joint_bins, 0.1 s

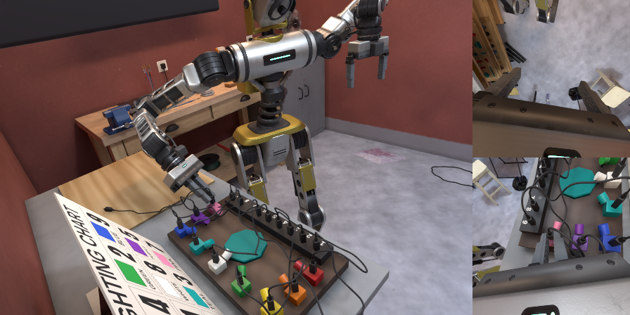R joints 127 129 -138 123 -86 53 -48, 318 -365 73, 55 46 -70, 64 -77 0, 11. L joints -12 127 34 140 -53 73 -120, 262 219 260, 0 0 -100, 0 100 0, 110. Torso joints 465. Base. Camera 974 -459 524, -85 25 -47, 35 92 -15

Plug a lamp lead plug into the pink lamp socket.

129 128 124 127 127 125 127 0 127 129 128 128 128 128 128 255 128 128 128 128
